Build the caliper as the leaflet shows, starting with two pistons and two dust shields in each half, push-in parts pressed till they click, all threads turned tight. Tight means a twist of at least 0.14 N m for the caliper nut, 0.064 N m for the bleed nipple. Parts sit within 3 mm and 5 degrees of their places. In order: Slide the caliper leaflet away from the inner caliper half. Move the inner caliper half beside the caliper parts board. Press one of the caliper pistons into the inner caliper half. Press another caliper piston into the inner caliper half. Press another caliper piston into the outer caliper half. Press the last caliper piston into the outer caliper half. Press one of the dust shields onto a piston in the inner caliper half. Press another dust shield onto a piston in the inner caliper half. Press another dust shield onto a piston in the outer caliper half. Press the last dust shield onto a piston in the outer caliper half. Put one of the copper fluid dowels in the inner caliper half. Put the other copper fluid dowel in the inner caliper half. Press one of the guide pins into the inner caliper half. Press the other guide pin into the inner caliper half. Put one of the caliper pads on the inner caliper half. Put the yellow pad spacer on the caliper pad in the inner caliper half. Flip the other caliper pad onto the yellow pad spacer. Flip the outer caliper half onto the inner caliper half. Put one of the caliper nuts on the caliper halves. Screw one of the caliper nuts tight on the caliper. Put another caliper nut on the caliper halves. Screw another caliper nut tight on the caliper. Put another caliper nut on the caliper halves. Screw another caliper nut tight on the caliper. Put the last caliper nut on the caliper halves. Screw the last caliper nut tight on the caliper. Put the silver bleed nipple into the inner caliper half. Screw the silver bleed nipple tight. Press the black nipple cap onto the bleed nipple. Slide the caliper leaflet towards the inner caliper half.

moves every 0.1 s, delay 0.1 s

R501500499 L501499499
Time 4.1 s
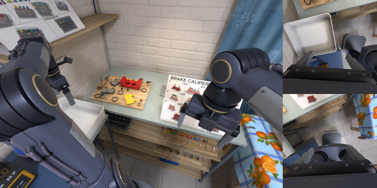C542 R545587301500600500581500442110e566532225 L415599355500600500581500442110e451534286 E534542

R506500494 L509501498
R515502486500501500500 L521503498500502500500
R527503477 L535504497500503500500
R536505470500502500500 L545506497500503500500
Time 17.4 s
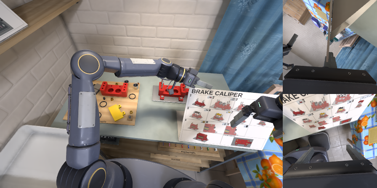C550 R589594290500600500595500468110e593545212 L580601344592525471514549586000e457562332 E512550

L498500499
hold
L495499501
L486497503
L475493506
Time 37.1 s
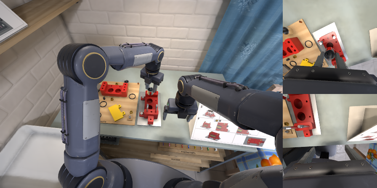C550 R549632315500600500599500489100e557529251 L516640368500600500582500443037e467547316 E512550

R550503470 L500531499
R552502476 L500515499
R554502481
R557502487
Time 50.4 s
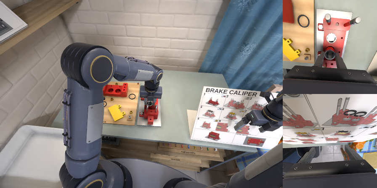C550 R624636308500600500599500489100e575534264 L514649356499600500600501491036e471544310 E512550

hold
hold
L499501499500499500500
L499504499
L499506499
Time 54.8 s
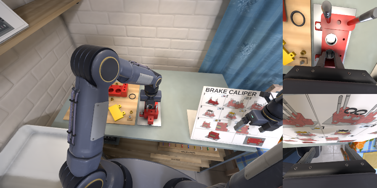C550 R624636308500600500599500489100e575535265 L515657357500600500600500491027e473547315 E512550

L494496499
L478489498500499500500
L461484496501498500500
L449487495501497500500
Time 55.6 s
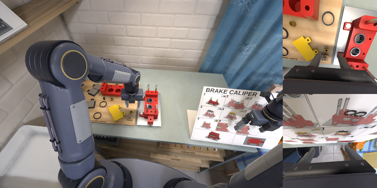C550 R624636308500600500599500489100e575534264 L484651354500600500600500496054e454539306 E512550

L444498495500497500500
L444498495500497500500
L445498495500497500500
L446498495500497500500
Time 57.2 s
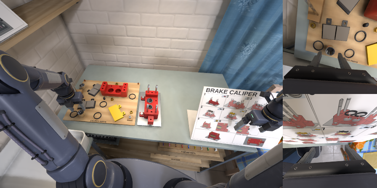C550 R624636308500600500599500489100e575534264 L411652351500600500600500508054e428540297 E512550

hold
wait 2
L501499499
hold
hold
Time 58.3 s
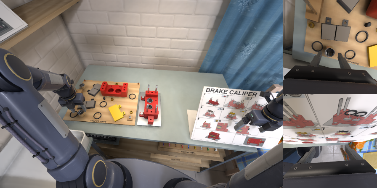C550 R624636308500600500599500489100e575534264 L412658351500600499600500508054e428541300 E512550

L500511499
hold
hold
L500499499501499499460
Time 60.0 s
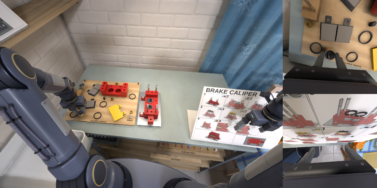C550 R624636308500600500599500489100e575534264 L412659351500600500599500511036e428542301 E512550

L520476522501484500500
L530478533500478500500
L536480539500475500500
L536480540500475500500
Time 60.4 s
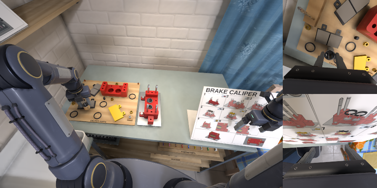C550 R624636308500600500599500489100e575534264 L423650363500600500593500538036e434541304 E512550

L536480540501475500500
L535481539501475500500
L536481540500474500500
L536483539500474499500
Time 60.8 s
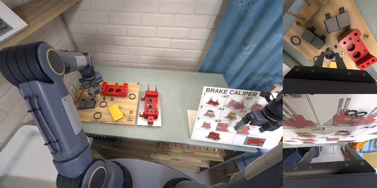C550 R624636308501600500599500489100e575534264 L438642379500600500573500568036e444544312 E512550

L534496537501473499500
L530510533501474500500
L519521521500481500500
L507523508500489500500
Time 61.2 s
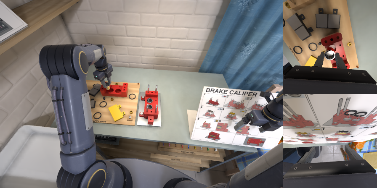C550 R624636308500600500599500489100e575534264 L451646392500600500545500589036e453551322 E512550

L499515500501495500500
hold
hold
L500499499
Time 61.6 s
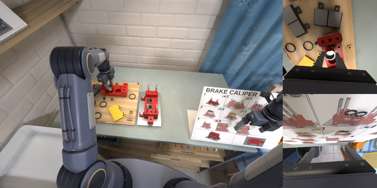C550 R624636308500600500599500489100e575534264 L451649393500600500542499591036e454552323 E512550

hold
L500502499
L500504499
L500505499
L499505499
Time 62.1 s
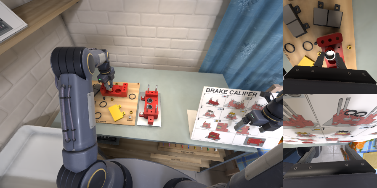C550 R624636308500600500599500489100e575534264 L451651393500600500542500591036e454553324 E512550

L499505499
L500504499
L500502499
hold
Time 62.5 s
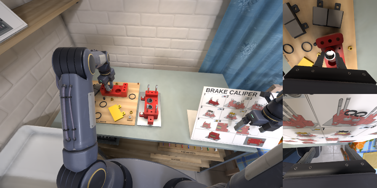C550 R624636308500600500599500489100e575534264 L451653393500600500542500591036e454554325 E512550

hold
L500499499
L500500499
L500504499
L500510499
L500512499
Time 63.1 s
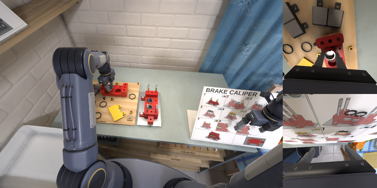C550 R624636308500600500599500489100e575534264 L451654393500600500542500591036e454555326 E512550

L500512499500500500510
L500507499500500500509
hold
hold
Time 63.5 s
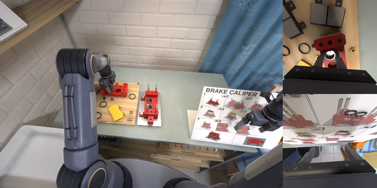C550 R624636308500600500599500489100e575534264 L451658393500600500542500591036e454556327 E512550

hold
hold
L499500498
L500495498
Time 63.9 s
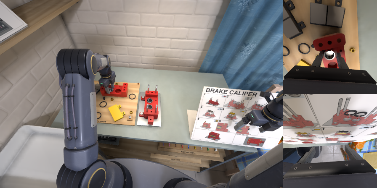C550 R624636308500600500599500489100e575534264 L451658393500600500543500591045e455556327 E512550

L500489498
L500490499
L499495499
hold
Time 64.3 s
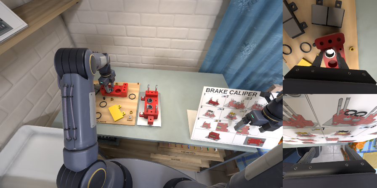C550 R624636308500600500599500489100e575534264 L451655392500600500542500591045e454555326 E512550

L499499500500500500482
hold
L500499499
hold
L500500499
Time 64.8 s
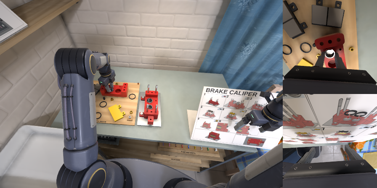C550 R624636308500600500599500489100e575534264 L451655393500600500542500591027e454555326 E512550

L500505499
L500510499
L500513499
L499515499
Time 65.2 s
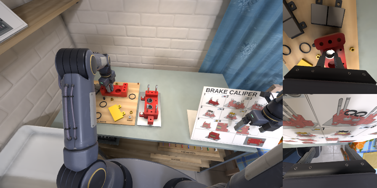C550 R624636308500600500599500489100e575534265 L451657393500600500542500591027e454556327 E512550

hold
L499516499
hold
hold
L499518499
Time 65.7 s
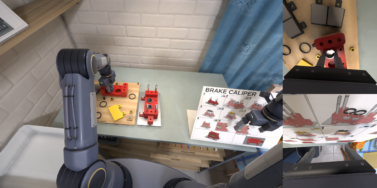C550 R624637308500600500599500489100e575535266 L451657394500600500542500591027e454556328 E512550

L499520499
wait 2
L499508499500500499527
L498495499
L492477501
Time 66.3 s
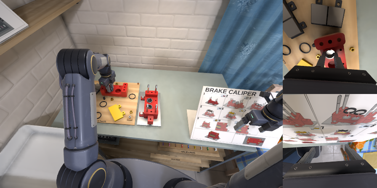C550 R624636308500600500599500489100e575535265 L451657393500600500542500591027e454556327 E512550

L482462503
L465471506
L451491510
L443503513
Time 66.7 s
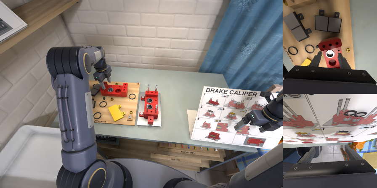C550 R624636308500600500599500489100e575534264 L441646395501600501542499591054e448555325 E512550

L443505513
L442504513500500501500
L444504512
L443503513
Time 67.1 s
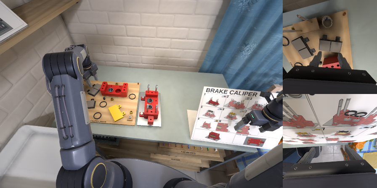C550 R624636308500600500599500489100e575534264 L418648401500600500543500591054e438564332 E512550

L447504512
L461508508
L478512504
L492509501
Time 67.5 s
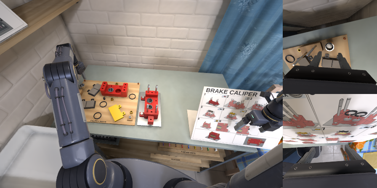C550 R624636308500600500599500489100e575534264 L399651406500600500543500591054e430576336 E512550

L498503500
hold
hold
L500507499
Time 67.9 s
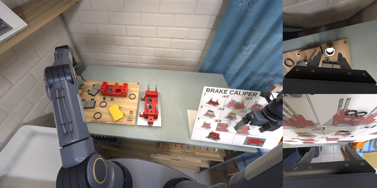C550 R624636308500600500599500489100e575534264 L398653407500600500543500591054e429577336 E512550

L500514499
L500519499
L500516499
L500510499
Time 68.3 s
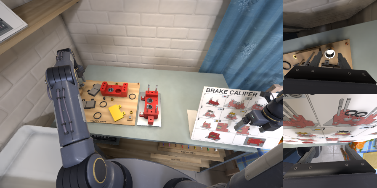C550 R624636308500600500599500489100e575534264 L398659407500600500542500591054e429580337 E512550

L500503499
hold
L500499499500500500460
L500498499500500500460
L500499499500500500460
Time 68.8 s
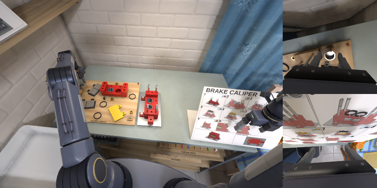C550 R624636308500600500599500489100e575534264 L398660407500600500542500591054e429580338 E512550

hold
L501499499500500500460
L501499499500500500490
L501499499500500500490
L500499499500500500490
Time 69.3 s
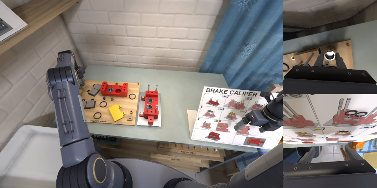C550 R624636308500600500599500489100e575534264 L398660407500600500542500591037e429580338 E512550

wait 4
L503487498
L507475498
L521466495
L536467491
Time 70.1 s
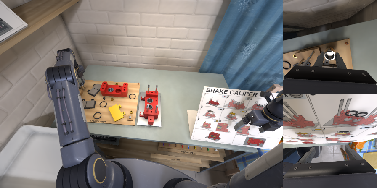C550 R624636308501600500599500489100e575534264 L400654406500600500542500591037e431575336 E512550

L549473489
L554482487
L557487487
L557487487
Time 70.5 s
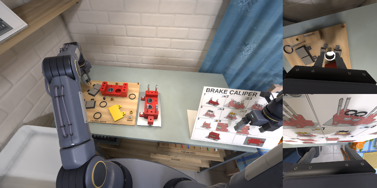C550 R624636308501600500599500489100e575534264 L419645402500600500542500591037e441560329 E512550

L555488487
L556488487
L556488487
L556490487
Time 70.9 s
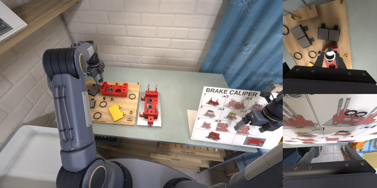C550 R624636308501600500599500489100e575534264 L442640396500600500542500591037e451552323 E512550

L550503488
L545516490
L526525493
L512525496
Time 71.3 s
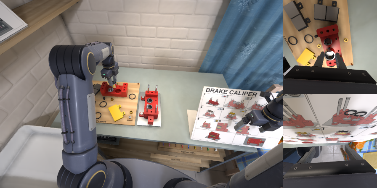C550 R624636308500600500599500489100e575534264 L463645391500600500542500591037e458551321 E512550

L502516498
hold
hold
hold
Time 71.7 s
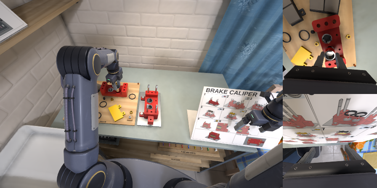C550 R624636308500600500599500489100e575534264 L463649391500600500542500591037e459552323 E512550

L499502500
L499504500
L499505500
L499505499
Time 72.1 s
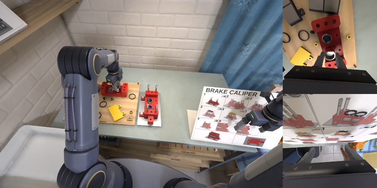C550 R624636308500600500599500489100e575534264 L463651391500600500542500591037e459553323 E512550

L499505499
L500505499
hold
hold
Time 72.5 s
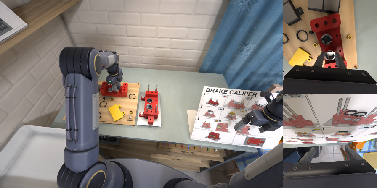C550 R624636308500600500599500489100e575534264 L463653391500600500542500591037e459553324 E512550

hold
L499504499
L499510499
L500513499
L500518499500500501510
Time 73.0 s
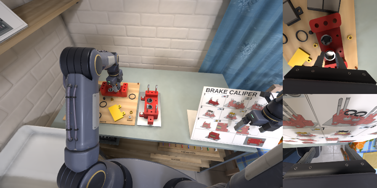C550 R624636308500600500599500489100e575535265 L463654392500600501543499590037e459554326 E512550

L501514499499500500508
L500502499500500500500
hold
hold
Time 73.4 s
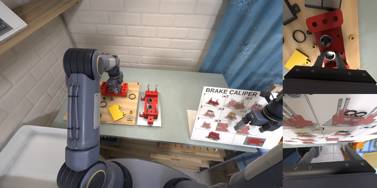C550 R624636308500600500599500489100e575534264 L463658391499600500543501591040e460556326 E512550

hold
L500500499
L500495499
L501489499
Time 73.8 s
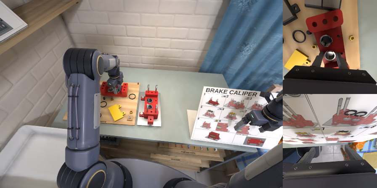C550 R624636308500600500599500489100e575534264 L463658391500600500543500591045e460555326 E512550

L500489499
hold
hold
L499500499500500500482
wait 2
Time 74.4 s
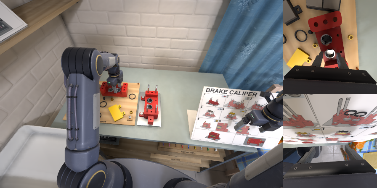C550 R624636308500600500599500489100e575534264 L463655391499600500543500590045e460554325 E512550

L500499499
hold
hold
L500500500
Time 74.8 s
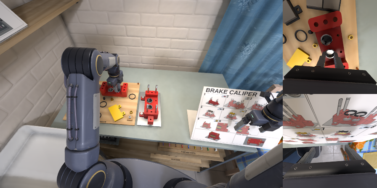C550 R624636308500600500599500489100e575534264 L463655391499600500543500590027e460554325 E512550

L499505500
L499510499
L499512499
L500515499
